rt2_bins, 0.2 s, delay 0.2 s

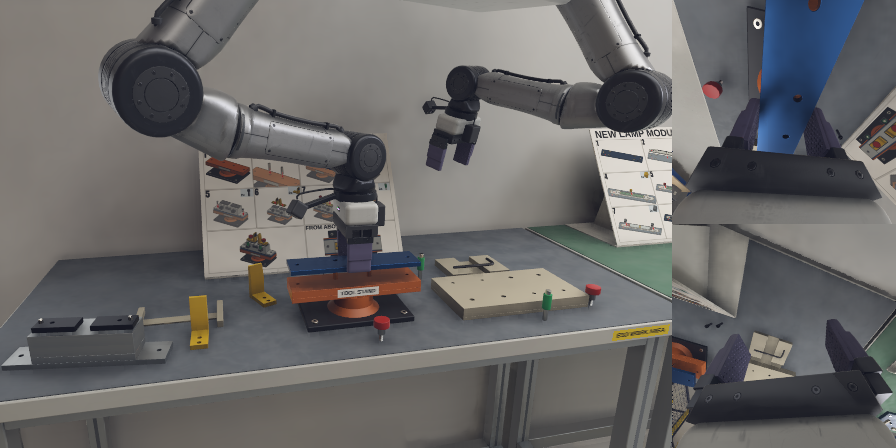R 188 -233 209, 23 0 -97, 0 -100 0, 94. L 93 162 99, 0 1 -100, 86 -50 0, 56. Base. Camera -469 724 392, 70 -65 -28, -68 -73 0

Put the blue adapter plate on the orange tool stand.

0 128 128 128 128 128 128 0 129 128 124 128 128 128 131 128 128 128
